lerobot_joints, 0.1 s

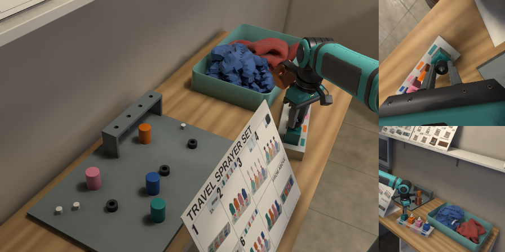R joints 43 -10 117 1 73 -30, 415 -325 111, 1 2 -100, 24 97 2, 28. Base. Camera 78 595 824, 48 -61 -63, -75 -65 5
{"j1.pos": 43.1, "j2.pos": -9.8, "j3.pos": 116.9, "j4.pos": 1.3, "j5.pos": 73.2, "j6.pos": -29.8, "grip.pos": 26, "forward.pos": 0.0, "left.pos": 0.0, "turn_left.pos": 0.0}

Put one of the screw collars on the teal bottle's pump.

{"j1.pos": 43.2, "j2.pos": -8.5, "j3.pos": 115.9, "j4.pos": 1.4, "j5.pos": 76.3, "j6.pos": -17.7, "grip.pos": 19, "forward.pos": 0.1, "left.pos": 0.0, "turn_left.pos": 0.0}
